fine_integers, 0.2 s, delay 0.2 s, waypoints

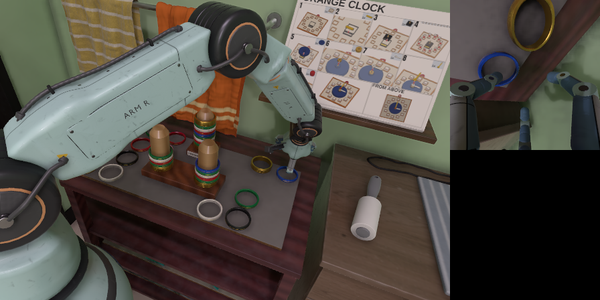R 613 -327 831, 50 5 -86, 86 9 50, 84, tips 0 -50 147, 43 25 147, -44 25 147. Base. Camera -165 -337 1411, 75 24 -62, 36 -93 8
61327,-32747,83109,18349,20301,5467,8429,0,-5030,14663,4331,2471,14663,-4367,2490,14683,0,0,0

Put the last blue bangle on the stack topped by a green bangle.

61738,-32730,81553,18340,20295,5467,8481,0,-5025,14661,4356,2492,14664,-4423,2547,14680,55,13,-2
